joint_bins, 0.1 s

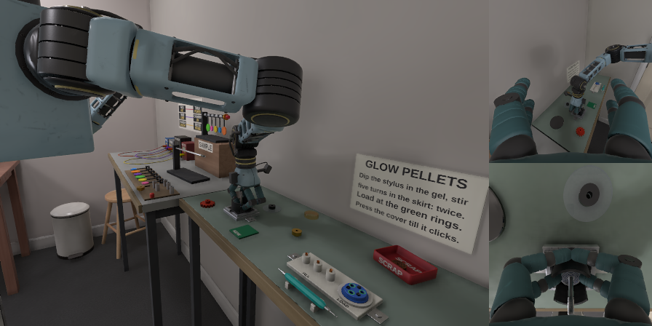R joints 80 42 -103 95 -103 70 -18, 485 -184 11, 5 -1 -100, -26 -97 0, 0, tips 19 -6 109, 19 8 109, -19 19 109, -19 -20 109. L joints 26 37 -2 124 -76 67 -122, 443 93 381, 25 -96 -13, -97 -25 -4, 112, tips 19 66 131, 19 -66 131, -19 -66 131, -19 66 131. Torso joints 741. Base. Camera -57 -646 316, 73 64 -22, 66 -75 2

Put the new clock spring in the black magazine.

128 128 128 128 128 128 128 0 128 127 128 128 128 128 128 128 128 128 128 128 128 128 128 128 128 128 128 255 128 128 128 128 128 128 128 128 128 128 128 128 128 128 128 128
